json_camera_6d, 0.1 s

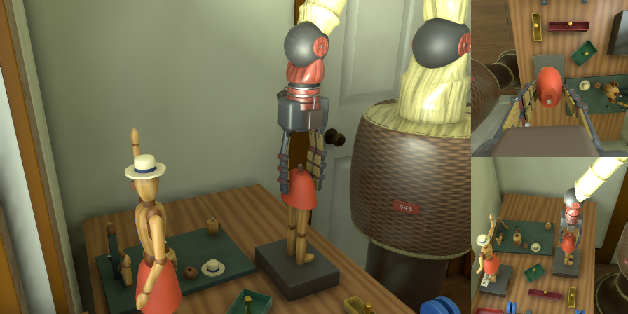R 135 51 820, 1 93 36, -91 16 -38, 58. Base. Camera 577, -1 -93 -36
{"arm": {"position": [0.135, 0.051, 0.820], "rotation": [0.407, 0.321, -0.855, -0.914, 0.156, -0.376], "gripper": 0.058}, "base": [0.000, 0.000, 0.000]}

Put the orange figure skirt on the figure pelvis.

{"arm": {"position": [0.136, 0.066, 0.826], "rotation": [0.406, 0.321, -0.856, -0.914, 0.155, -0.376], "gripper": 0.050}, "base": [0.000, 0.000, 0.000]}
